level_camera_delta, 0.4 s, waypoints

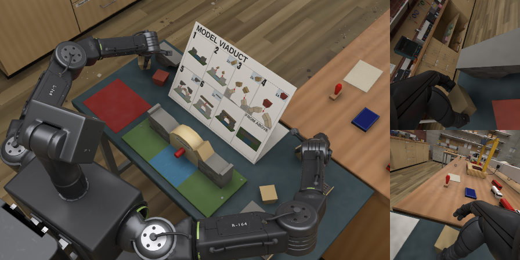R 356 1119 720, -23 90 37, 84 0 54, 72, tips 13 -4 104, 20 81 105, 5 82 105, -9 34 56, -18 33 50. L -206 1124 1110, -23 97 -3, 14 0 -99, 45, tips 13 -9 105, 20 -66 105, 5 -67 106, -8 -34 48, -18 -34 43. Base. Camera 1177, -1 82 57, 100 1 0

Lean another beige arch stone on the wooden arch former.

R500500500500500500499t500501500i500500500m500500500r500500499l500500500 L541434397487536462485t501479497i499511498m500511498r500500500l500500500 B500500500
